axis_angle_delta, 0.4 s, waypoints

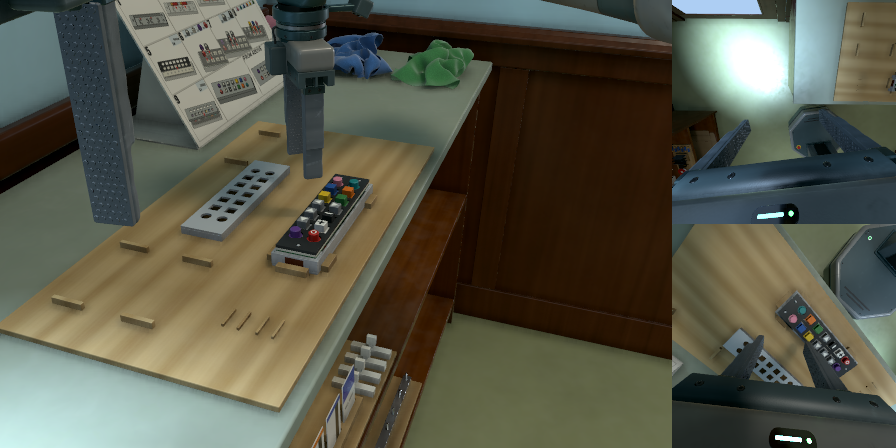R 560 -333 79, -1 0 -100, -49 87 1, 74. L 540 260 283, 0 0 -100, 0 -100 0, 128. Base. Camera 358 489 459, 16 -85 -50, -98 -19 1

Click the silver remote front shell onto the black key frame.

right position: 7.3 1.1 -1.0; rotation: 0.01 -0.01 1.00 41.4
left position: 0.0 0.0 0.0; rotation: -0.99 0.10 0.04 0.1
base: 0.0 0.0 0.0
